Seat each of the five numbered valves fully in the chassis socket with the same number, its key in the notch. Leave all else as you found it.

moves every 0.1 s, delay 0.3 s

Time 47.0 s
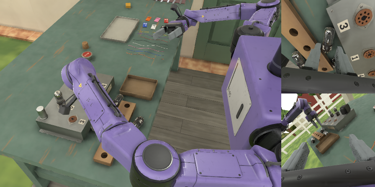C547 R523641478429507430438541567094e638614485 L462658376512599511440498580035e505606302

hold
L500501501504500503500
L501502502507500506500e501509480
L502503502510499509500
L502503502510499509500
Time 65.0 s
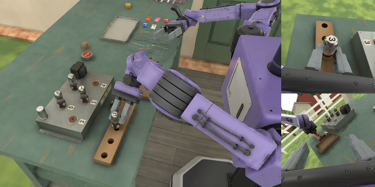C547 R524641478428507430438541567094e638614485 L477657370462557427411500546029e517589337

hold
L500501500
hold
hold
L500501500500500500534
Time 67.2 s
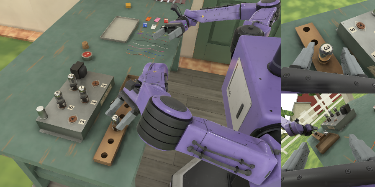C547 R524641478429507430438541567094e638614485 L475657370431558456447501585063e510590319

L498499501500522500500
L498500501500522500500
L498500501500522500500
L499500502501523500500e503512461
L500500502501523500500
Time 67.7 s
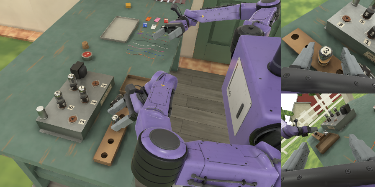C547 R524641478429507430438541567094e638614485 L474656371420558482479501598063e507596303

L500500501501523500500
L500499501500523501500e509508463
L500499501500523500500
L501499502500523500500
L501500501500523500500
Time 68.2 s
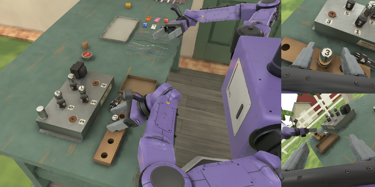C547 R523641478429507430438541567094e638615485 L473656371419558511513500599063e508601287

L502500501500523500500e516506465
L502500501500523500500
L502500501500523500500
L502500501500523500500
L502501500501523500500
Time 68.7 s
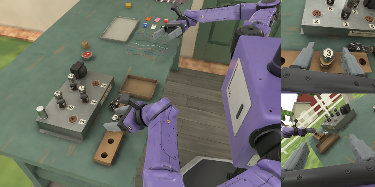C547 R524641478429507430438541567094e638614485 L474656372427558538546501589063e513603271

L503501500501523499500
L503503499500523499500
L503503500500523499500
L504504500500523500500e508487494
L505505500500523500500
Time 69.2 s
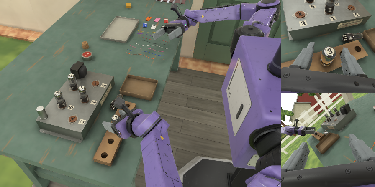C547 R524641478429507430438541567094e638615485 L475656372445558561574500567063e520604260

L503503499501519500500
L500501499501513500500e501476508
L500500500500507500500
L506501509500506500500e496520496
L507501510501506500500e497553487
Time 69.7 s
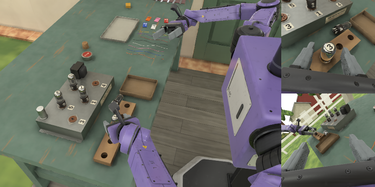C547 R524641477428507430438541567094e638614485 L477658372468558575592500540063e524596259

L501501499500504500500e504574478
L494501490e508556482
L494501489
hold
hold
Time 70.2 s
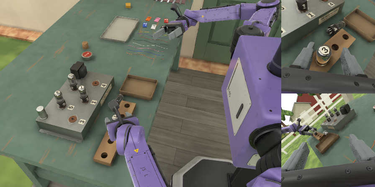C547 R523641478428507430438541567094e638614485 L477658373474558577595500532063e524612254

hold
L500500499500500500475
L501500499500500501460
L501500500500500501460
L501500501500500500490
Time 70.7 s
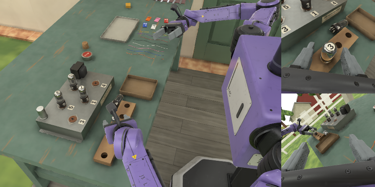C547 R523641478429507430438541567094e638614485 L477658372474558578595500532042e525614254

L500500500500500500490
L500499500500500500490
L500497500
L500493500
L498486500500498500500
L494480501500494500500
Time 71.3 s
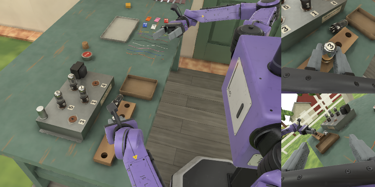C547 R524641478429507430438541567094e638614485 L477658372473557577595500532029e525614254

L488477502500489500500
L483477502500483500500
L479479502500479500500
L478480503500477500500e490493511
L477482503501476500500e487497516
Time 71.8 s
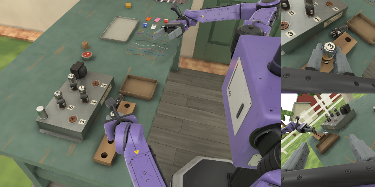C547 R524641478428507430438541567094e638614485 L475652372469557576593500538029e525611254

L477485502500476501500
L476489502500475501500
L477493501500475501500
L477497501500475500500
L478499501500476500500
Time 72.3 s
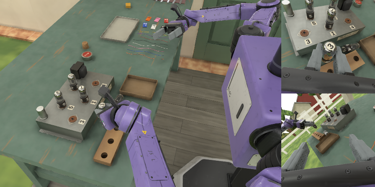C547 R523641478429507430438541567094e638614485 L466644373446558561575500566029e520607260

L478499501500476500500e483497532
L479499501500476500500e484498533
L480499500500476500500
L480499500500476500500
L480500500500476500500
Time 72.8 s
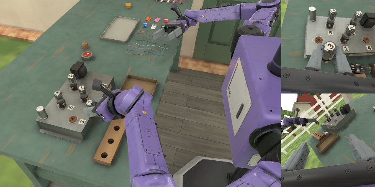C547 R523641478428507430438541567094e638614485 L455642374427557538546500589029e513604271

L480500500500476500500e489496541
L481502500499476500500e491498540
L482503500499476500500e493499541
L482504500500476500500e495500541
L483505501500477500500e496503543
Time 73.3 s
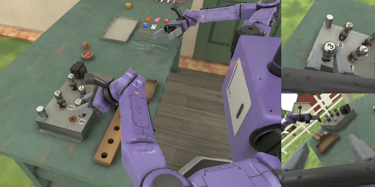C547 R524641478428507430438541567094e638614485 L446642374419557510511500599029e507602287

L486505501500480500500
L490505500500485500500
L494503500500491501500
hold
hold
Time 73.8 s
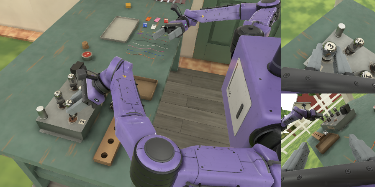C547 R524641478428507430438541567094e638614485 L438644374421558480476500597029e505603305

hold
L500503499500501499500
L500506499
L500508499
L500508500
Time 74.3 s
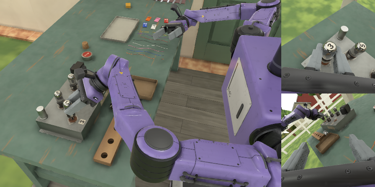C547 R524641478428507430438541567094e638614485 L437644374422557474468500595029e505603309

L500509500
L500509500
L500508499
L500505499
hold
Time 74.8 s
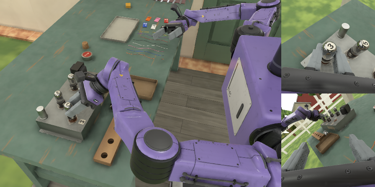C547 R524641478428507430438541567094e638614485 L437648374422557475469500595029e505604309

hold
L500509499500500498500
L500514500500500497500e499509501
L500519500501500496500
L500522500501500495500
hold
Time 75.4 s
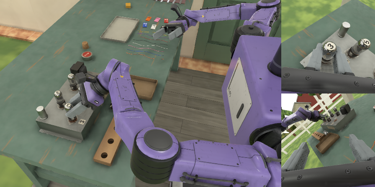C547 R524641478428507430438541567094e638614485 L437648374422557475469500595029e505605309

L500518500
hold
L500516499
L500510499499501497500
L500503499499501498500
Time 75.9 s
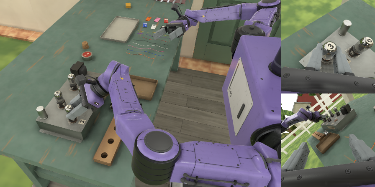C547 R524641477428507430438541567094e638614485 L437650374422557475469499595029e505606309

L500499499499501499500
L500497499
L500497499499500500500
hold
hold
hold
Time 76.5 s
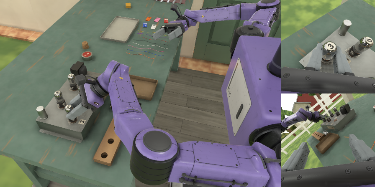C547 R523641478429507430438541567094e638614485 L437650374422558475469499595029e505605309

L500497499499500501525
hold
hold
hold
L500499501
L501494501e500501499
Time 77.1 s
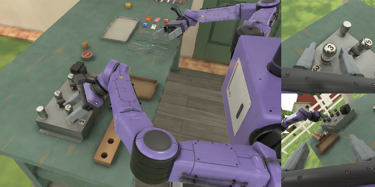C547 R524641478429507430438541567094e638614485 L437649374422557474469500595054e505605309

L504485501
L506477502
L508469500500501500500
L509465496500503500500e502484488
L511462485500506500500e503484472
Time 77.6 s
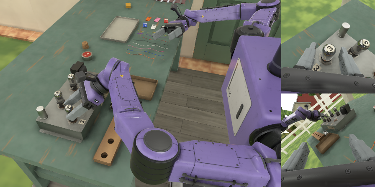C547 R523641478429507430438541567094e638614485 L438645374422557474469500595054e505603309

L514462472500510500500e505486454
L516462460500514499500e511486436
L518462452500516499500e517491426
L518465448500517500500e524498422
L518471447500518500500e530505424
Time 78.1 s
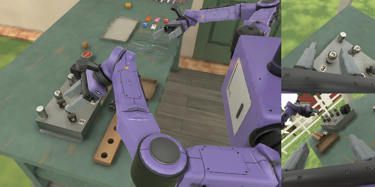C547 R524641478429507430438541567094e638614485 L442630369420557481478500597054e506598300

L516483446500518500500e536513426
L514497445500518499500e542521430
L512512445500518500500
L511524445500518500500
L511531451500517500500
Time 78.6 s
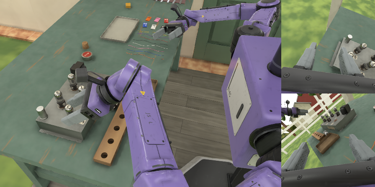C547 R524641478429507430438541567094e638614485 L450618346418557504504500600054e517597268

L509534460500513500500
L507532473500509500500
L503529486
L501521495500502499500
hold
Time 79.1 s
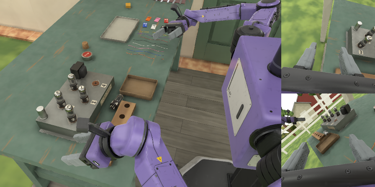C547 R524641477429507430438541567094e638614485 L455630324421557524529500596054e543610240

hold
hold
hold
R496501493502499500460
R491502485505497499460
R482503471510494498460
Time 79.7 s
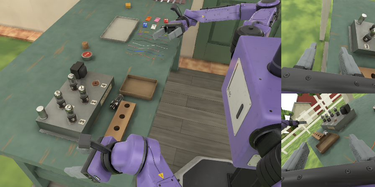C547 R524641478429507430438541567094e638614485 L455635323422557526531500595054e545611239

R475504459514491497500
R470505449518490496500
R468506446519489496500
R467506445520489496500
R467506445520489496500
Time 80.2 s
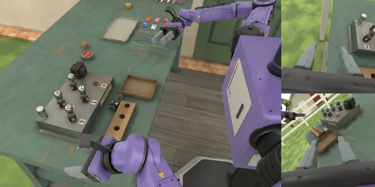C547 R517642467435518426434534567045e634613488 L455635323422557526531500595054e545611239

R466506445520489496500
R466506446520489497489
R466507446520489497500
R466509447520489497500
R466512447520489496500
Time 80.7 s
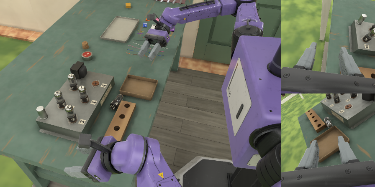C547 R502645443450544425424519562045e615612496 L455635323422557526531500595054e545611239

R466517447520489496500
R466521448520490496500
R467523450519490497500e423495475
R472521458517491497500e435484473 Le500499501
R479517468513493498500e452478475
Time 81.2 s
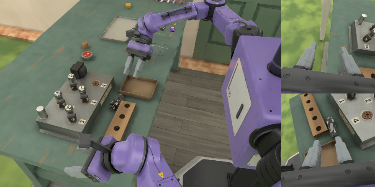C547 R487651419466567434414507551034e582617498 L455635323422557525531500595054e545611239

R488511482509496499500
hold
hold
hold
hold
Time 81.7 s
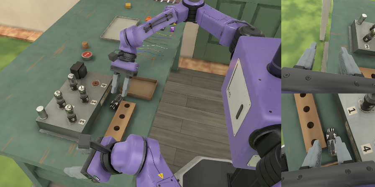C547 R477658404476581446409501542034e556612487 L455635322422557526531500595054e545611239

R505504495500502500500e500486499
R510507491500503500500e503473499 Le499501499
R513509491e503473499
R511510494e503481499
R507509497e502491500
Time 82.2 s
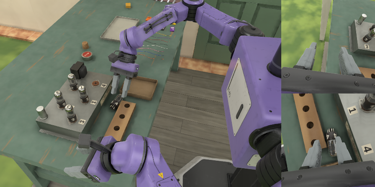C547 R478659403475581447410500543034e555611487 L455635323422557526531500595054e545611239

R503508499e500494499
R498505501e499496499
R495502503e498496498
R491502505500500500500e497497497
R488502506e496499497
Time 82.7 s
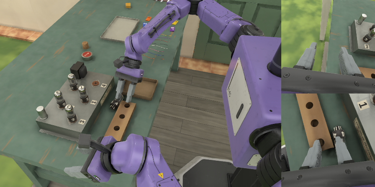C547 R482663401474581447410500544034e556603486 L455635323422557526531500595054e545611239

R487502506e495502497
R488502506
R490503505
R493502504
R496498503
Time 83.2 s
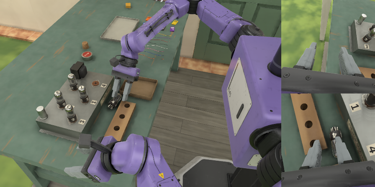C547 R477662403473581447410499544034e555601485 L455635323422557526531500595054e545611239

R497495502500501499500
R494493505500505500500e502490499
R490494509500509500500e502487498
R492497508500508500500e501490498
Re501494499
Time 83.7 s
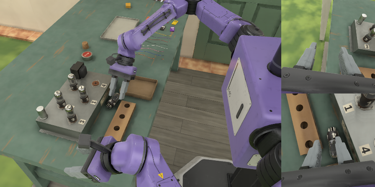C547 R474661405473581447411500546034e554601485 L455635323422557526531500595054e545612239

hold
hold
hold
R502506499500495500497
R503513498500491500500
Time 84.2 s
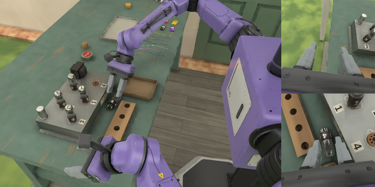C547 R472661407469581449414500552034e554598484 L455635323422557526531500595054e545612239

R503518498500491500500
R502518499
R501515500
R500511500
R500507500
hold
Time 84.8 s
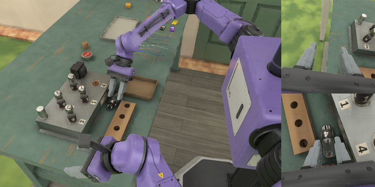C547 R473666406474581447410500544031e553601484 L455635323422557526531500595054e545612239

hold
R500499500500500500468
hold
hold
R500500500
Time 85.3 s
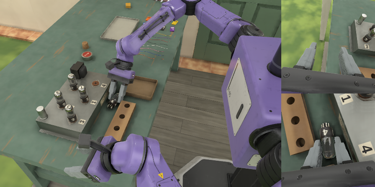C547 R473669406474581447410500544031e552602484 L455635323422557526531500595054e545612239

hold
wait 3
R500497500
R500493500501499501500
R499486501503497503500
R498480502505494505500e501496500
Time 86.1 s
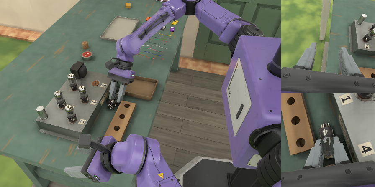C547 R473669406474581447410500544027e552602484 L455635323422557526531500595054e545612239

R496476504508490508500e502493500
R495476505510486510500
R494477506512484511500
R494478505512484512500
R493478505513484512500
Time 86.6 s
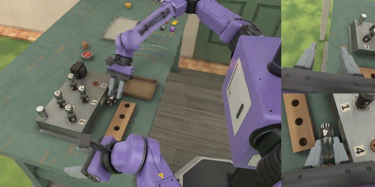C547 R473662407473582450408493538027e553600484 L455635323422557526531500595054e545611239

R494480505513484513500
R493482506513484512500
R494484506512484512500e501496499
R493486506512484512500e500498499
R494488505512484513500e501501501
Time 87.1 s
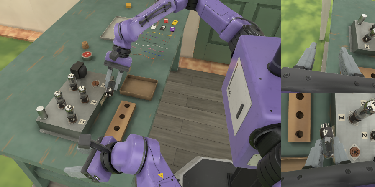C547 R470653409469586459405471511027e553595482 L455635323422557526531500595054e545611239

R493491505513484513500e500499500
R493494505513484512500
R493496505513484512500
R493497505512484512500
R494498505512484513500
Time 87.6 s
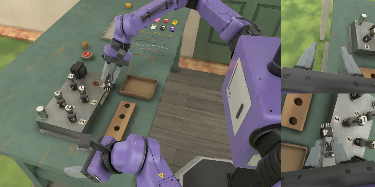C547 R467647412462586467413454481027e553594482 L455635323422557526531500595054e545611239

R494498505512484513500
R494498505513483512500
R493498505513484512500
R493498504512484512500e502506503
R493498504512484513500e502509504
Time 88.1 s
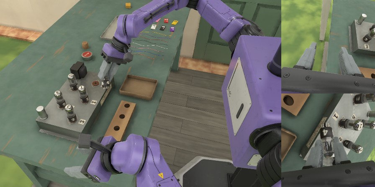C547 R464645414453584472431446452027e554594483 L455635323422557526531500595054e545611239

R493497504512484513500e503507504
R493496505513484513500e503505504
R493497504513484512500
R493498504512484512500
R493498504512484512500
